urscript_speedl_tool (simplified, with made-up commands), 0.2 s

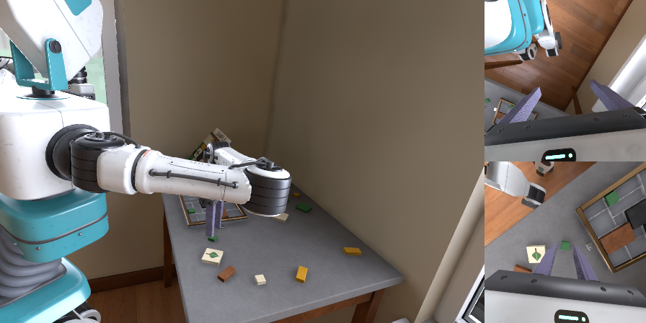R -46 504 716, 0 100 0, 35 0 94, 42. L -537 276 897, 0 100 0, -84 0 54, 128. Base. Camera 548, 3 35 94, 100 -9 0

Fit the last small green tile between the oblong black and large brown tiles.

right: speedl(in_tool([-0.003, -0.002, 0.008, -0.02, 0.02, 0.06]), a=5)
right: rq_move(171)
left: speedl(in_tool([0.000, 0.000, 0.000, 0.00, 0.00, 0.00]), a=5)
left: rq_move(0)
set_base([0.000, 0.000, 0.00])
